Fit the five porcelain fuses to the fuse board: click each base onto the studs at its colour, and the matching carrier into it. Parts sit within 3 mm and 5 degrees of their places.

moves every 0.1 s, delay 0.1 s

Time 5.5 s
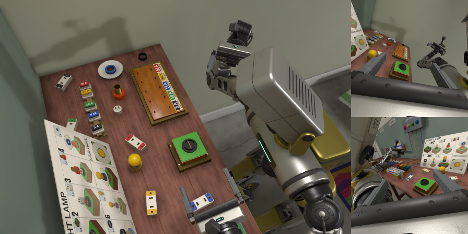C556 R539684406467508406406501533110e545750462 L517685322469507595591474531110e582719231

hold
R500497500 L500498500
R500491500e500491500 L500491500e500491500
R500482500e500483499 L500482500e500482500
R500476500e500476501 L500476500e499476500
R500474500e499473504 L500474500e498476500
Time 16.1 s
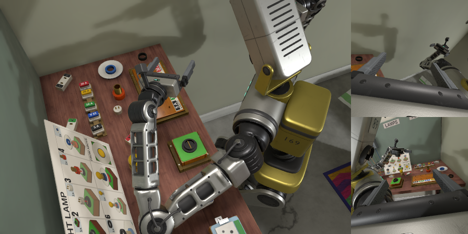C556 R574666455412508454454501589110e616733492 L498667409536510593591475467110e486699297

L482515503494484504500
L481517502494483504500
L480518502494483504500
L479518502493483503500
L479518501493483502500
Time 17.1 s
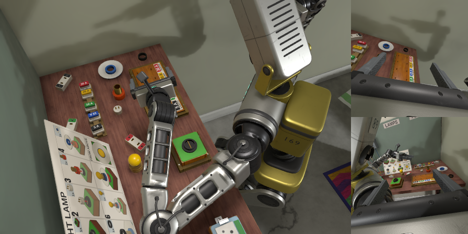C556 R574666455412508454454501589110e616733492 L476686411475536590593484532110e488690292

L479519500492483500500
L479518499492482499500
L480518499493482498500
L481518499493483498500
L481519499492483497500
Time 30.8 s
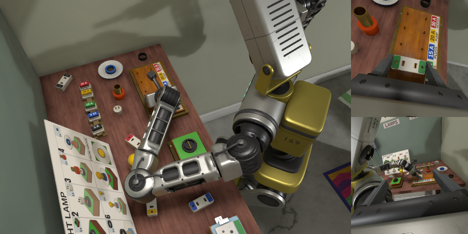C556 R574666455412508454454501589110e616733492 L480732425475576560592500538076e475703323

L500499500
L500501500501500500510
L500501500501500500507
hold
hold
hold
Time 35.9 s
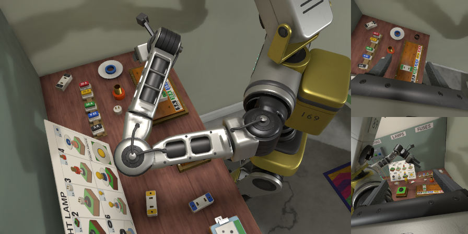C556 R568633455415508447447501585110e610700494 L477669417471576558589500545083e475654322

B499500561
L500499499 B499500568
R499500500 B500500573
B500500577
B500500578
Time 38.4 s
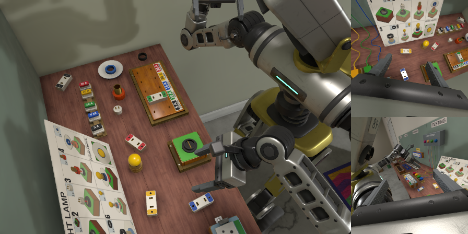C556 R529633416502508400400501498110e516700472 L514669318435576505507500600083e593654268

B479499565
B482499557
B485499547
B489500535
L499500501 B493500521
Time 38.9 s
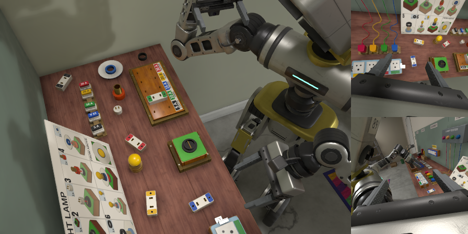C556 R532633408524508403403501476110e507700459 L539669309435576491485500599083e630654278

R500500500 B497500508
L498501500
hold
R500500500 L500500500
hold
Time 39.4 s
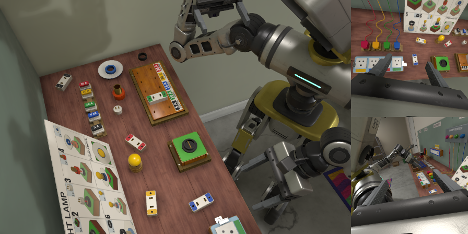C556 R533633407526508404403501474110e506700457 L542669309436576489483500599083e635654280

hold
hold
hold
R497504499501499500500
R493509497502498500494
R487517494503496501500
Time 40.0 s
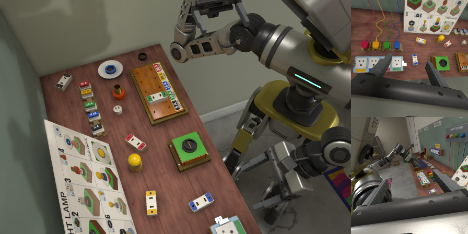C556 R532635407527509404404501473110e506700457 L542669309436576489483500599083e635654280

R481524492504495502488
R475532489505494502500
R471538487507492502494e521519493
R469540486508491503500e524511511
R469541487507492504493e523502524
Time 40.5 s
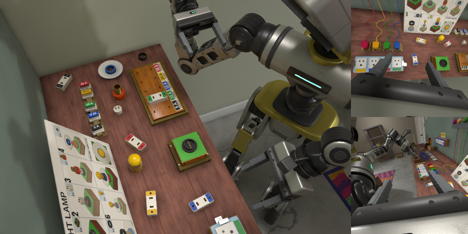C556 R520650401538519410408501461092e514710451 L542669309436576489483500599083e635654280

R468542487507492504500e517493530
R467541487507492504494e508484533
R467541487507492504500e498477530
R467541487507492504494e489478519
R467541487507492505500e482476514
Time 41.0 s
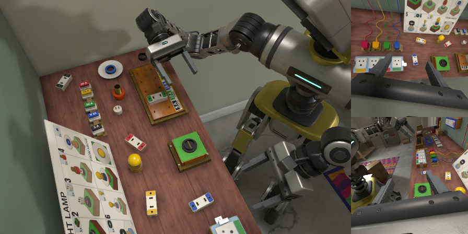C556 R503673394551532420416501446073e520705465 L542669309436576489483500599083e635654280

R467541487507492505494e478477507
R467540487506492505500e475481497
R466540487506492506493
R466540487506492506500
R466540487506492506494e470481484
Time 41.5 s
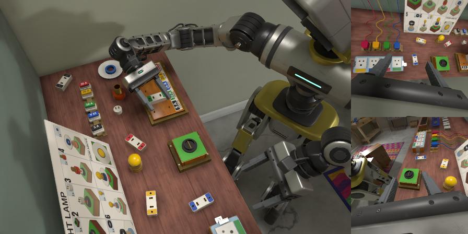C556 R486695386560545434426501433060e508695466 L542669309436576489483500599083e635654280

R465540487506493507500
R465539488506493507495
R467538488505493506500e476492465
R469536489504493506497e480495463
R475530492503495506500
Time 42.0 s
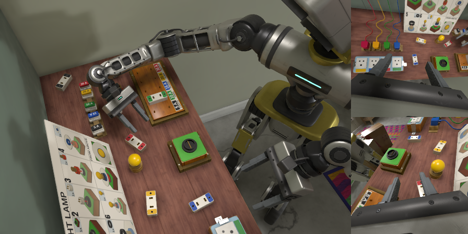C556 R469717380564557449437501422046e494689451 L542669309436576489483500599083e635654280

R482523494502497504500
R490516497502499503500
R496511499
R499506500
R499502500500500500500
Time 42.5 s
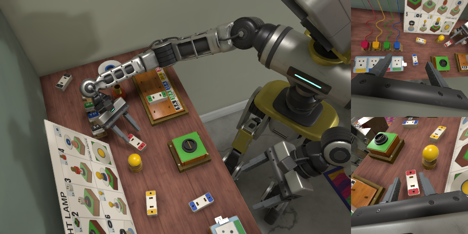C556 R462727377563562453441500420046e490689439 L542669309436576489483500599083e635654280

hold
hold
R502502499
R503506497500501500500
R504512495
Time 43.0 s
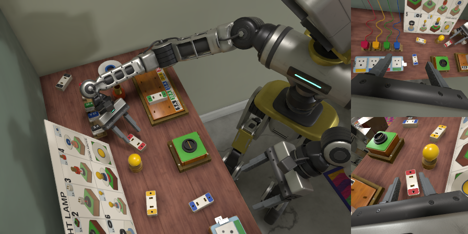C556 R463728377563562453441500419046e490689439 L542669309436576489483500599083e635654280

R505516495500501500500
R505517496
R503516498
R501513499
R500509500
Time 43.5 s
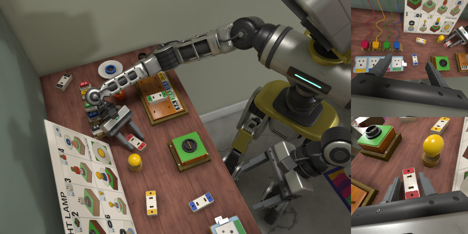C556 R465736375563562453440500420046e492692438 L542669309436576489483500599083e635654280

R500504500
hold
hold
R500500500500500500460
R500500500500500500460
R500500500500500500460
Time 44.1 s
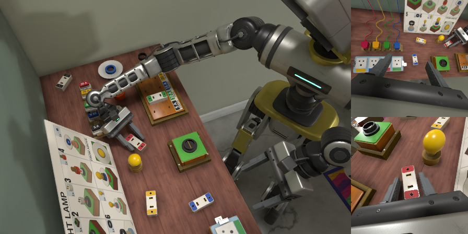C556 R465738375563562453440500420046e492693437 L542669309436576489483500599083e635654280

R500500500500500500490
R500498500500500500490
R500493500500500500490
R500485500
R500477501500501500500
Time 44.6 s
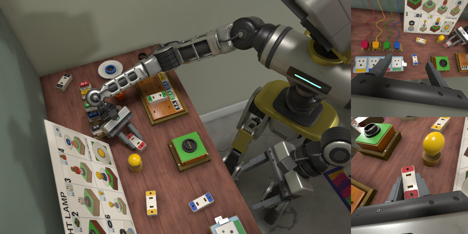C556 R465736375563562453440500420031e492693438 L542669309436576489483500599083e635654280

R499475504500504500500
R500478509499508500500
R500485514499512500500
R500491519500515499500
R500494521500516499500e517493539
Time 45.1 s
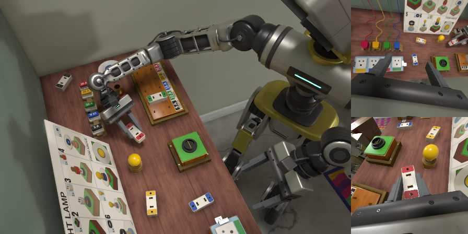C556 R465725380555562444429500430031e493689449 L542669309436576489483500599083e635654280

R500496522500517500500e520493538
R500497522500518500500
R501498522500518500500
R500498523500518500500
R499498523500518499500
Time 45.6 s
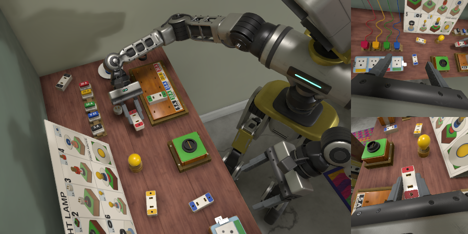C556 R465724392534562429410500457031e504685470 L542669309436576489483500599083e635654280

R499498524500518499500
R500498524500518500500
R500497524500518500500
R499497524500518500500
R499498524500517500500
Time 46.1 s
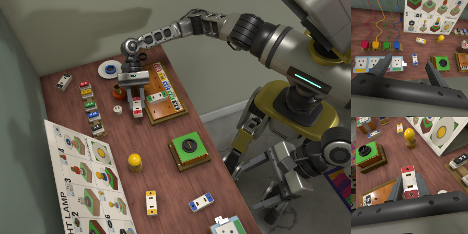C556 R464722405508562422400500490031e522689481 L542669309436576489483500599083e635654280

R499498524500517500500
R499498525500518500500
R499497525500518500500
R499497525500518500500
R499497525500518500500e531509499
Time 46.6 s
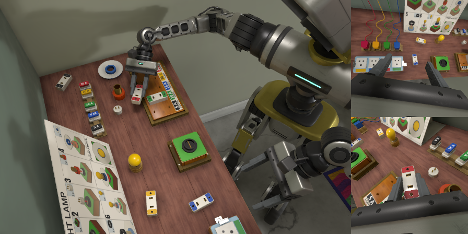C556 R463721418481562424403500524031e539691486 L542669309436576489483500599083e635654280

R500498526500518500500e531512495
R500498526500518500500e529511494
R500497526500518500500e527512492
R500497526500518500500e525511491
R500498526500518500500
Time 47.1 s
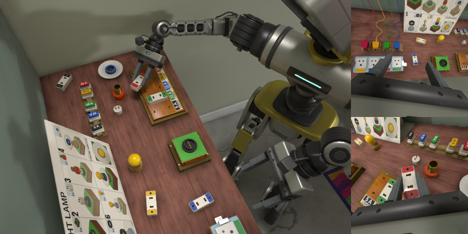C556 R463719433457562434417500555031e555696484 L542669309436576489483500599083e635654280

R500498526500518500500
R500497526500518500500e520504493
R500497527500518500500e518511487
R500498527500517500500e515513485
R501499527500517500500
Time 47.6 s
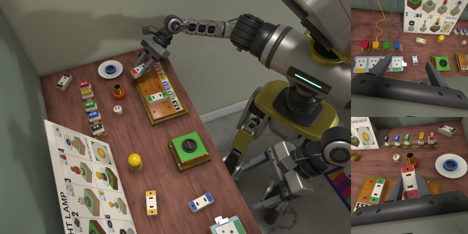C556 R463718447437562453440500580031e567700480 L542669309436576489483500599083e635654280

R501501524500516500500
R501504520500514500500
R500509515500510500500
R500515509500506501500
R500518504
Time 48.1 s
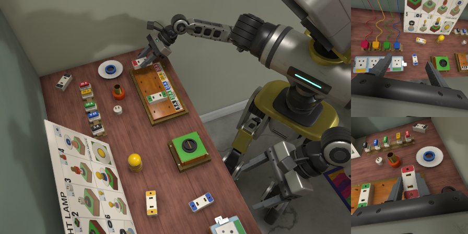C556 R463721458427562469461500592031e573703475 L542669309436576489483500599083e635654280

R500515501500501500500
R501509500
R501504500
hold
hold
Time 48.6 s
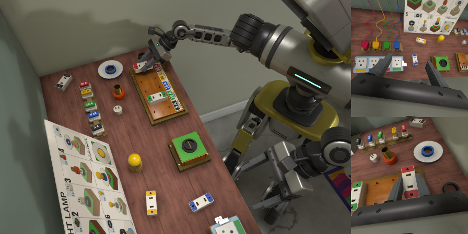C556 R463727459427561471463500593031e574705472 L542669309436576489483500599083e635654280

hold
R501503499
R503507499500499500500
R502509499
R501510499
R500511499
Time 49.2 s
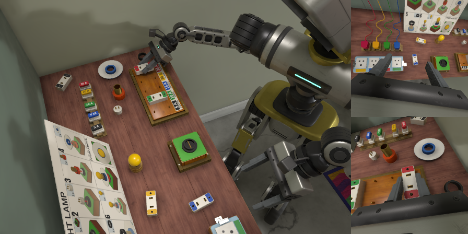C556 R464730458427561470462500592031e575706471 L542669309436576489483500599083e635654280

R501512500500500499500
R501512500501500498500
R501515500501500497500
R501515500
R501515500
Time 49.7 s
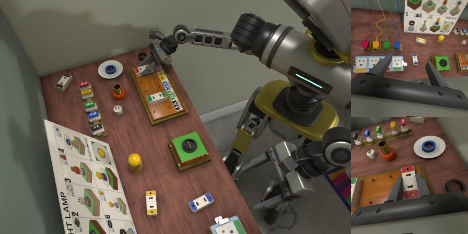C556 R464732458427561470462500593031e575706470 L542669309435575489483500599083e635654280

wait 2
R500509500500500499500
R500504500500500500500
R500501500
R500498500
hold
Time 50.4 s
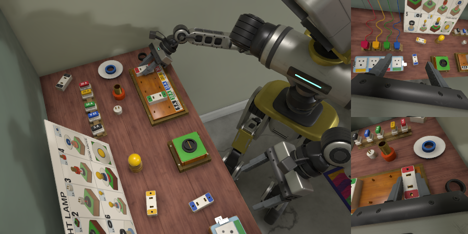C556 R464732458427561470462500593031e575706470 L542669309436576489483500599083e635654280

R500497500
hold
hold
R500497500
hold
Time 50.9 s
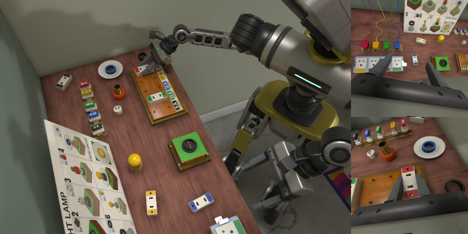C556 R464731458427561470462500593031e576706470 L542669309436576489483500599083e635654280

R500497500
hold
hold
R500500500
R500503500499500500510
R500503500499500500508
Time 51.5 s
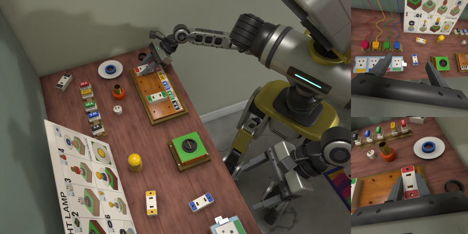C556 R464731458426561471462499593037e576706470 L542669309436576489483500599083e635654280

hold
hold
hold
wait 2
R500496500
R500490499
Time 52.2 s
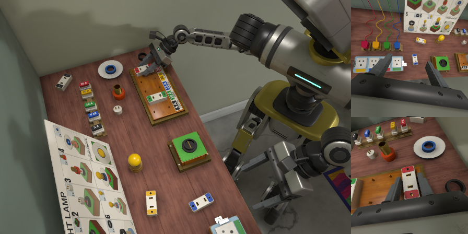C556 R464732458427561470462500593039e576706470 L542669309436576489483500599083e635654280

R500482498500499500500
R500478495500498500500
R501479483500495499500
R502483468500492499500
R504488456500489499500
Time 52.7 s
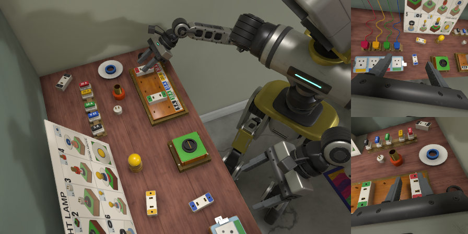C556 R464722453429562467458500591039e574704474 L542669309436576489483500599083e635654280

R505491448500486500500
R505494445501485500500
R505495445501485499503
R505495445500486499500
R505496445500486499500
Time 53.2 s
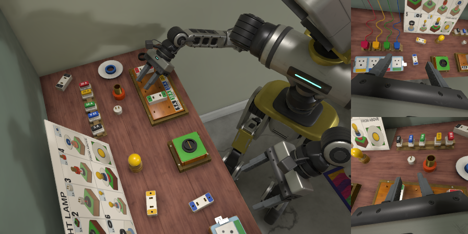C556 R467718425440563451436500577039e566705475 L542669309436576489483500599083e635654280

R505496445501485499500
R505495446501485499500
R506495446500485499500
R506495446500485499500
R506495446501485500500
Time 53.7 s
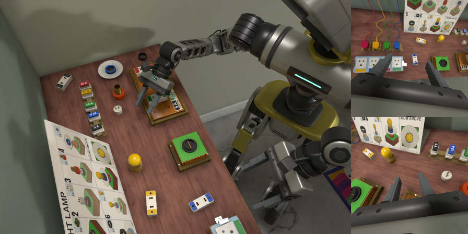C556 R470715395457565437417500556042e547708473 L542669309436576489483500599083e635654280

R505495446501485500500
R506495446500485499500
R506495447500486499503
R506495447501486500500
R506495446501485500500e460498463
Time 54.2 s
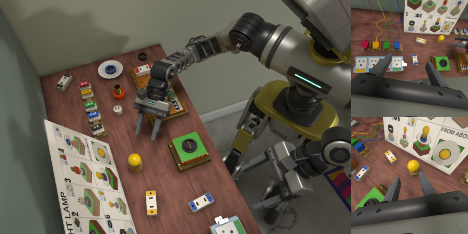C556 R474713366476566429405500532045e522708463 L542669309436576489483500599083e635654280

R506495446500485499500e466499458
R506495446500485499500e470498455
R506495447500485500500e475497452
R506496448500485500500e481497450
R506501450500486500500e487497452
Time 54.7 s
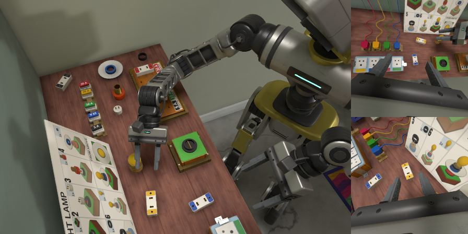C556 R477710337496568426400500505045e504706440 L542669309436576489483500599083e635654280

R506507455500488500500e493498457
R505515467500491500500e500502470
R503523479500494499500
R502529490
R501530496
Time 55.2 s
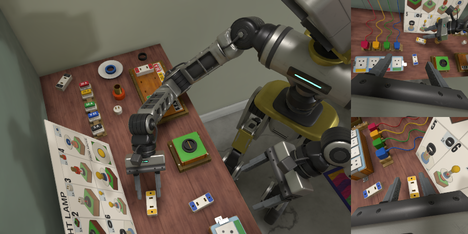C556 R480718319509569428401500488045e501706421 L542669309436576489483500599083e635654280

R501524500
R500516500
R500507500
R500502500
hold
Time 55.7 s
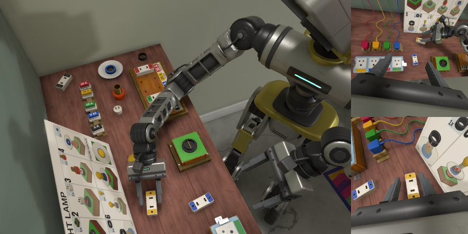C556 R480727319509568428401500488045e504708422 L542669309436576489483500599083e635654280

hold
R500503498
R501506496
R501511494
R501516493
R501517494
